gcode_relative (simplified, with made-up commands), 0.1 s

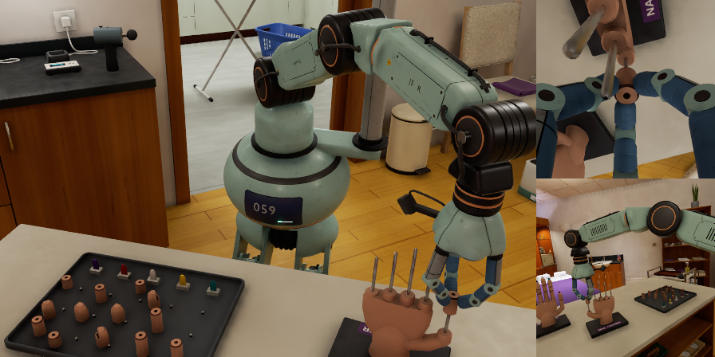R 539 377 171, -1 -2 -100, -60 80 -1, 13, tips 0 -14 146, 13 7 146, -13 7 146. Base. Camera 1192 267 684, -85 -21 -48, -25 97 1

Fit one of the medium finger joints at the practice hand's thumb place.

G91 G1 X-0.4 Y-0.1 Z-10.2 A0.0 B0.0 C0.0 S0.0
